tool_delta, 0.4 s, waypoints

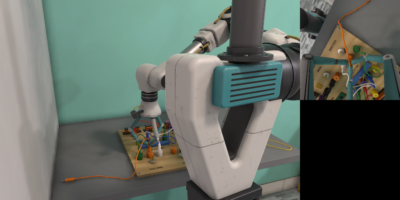R -4 471 818, 0 100 0, -35 0 94, 5, tips 0 -8 168, 9 5 168, -7 4 168. Base. Camera 516, 0 31 95, 100 1 0

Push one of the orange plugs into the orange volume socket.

R500500501500500500512t500521485i476486482m522487482 B500500500
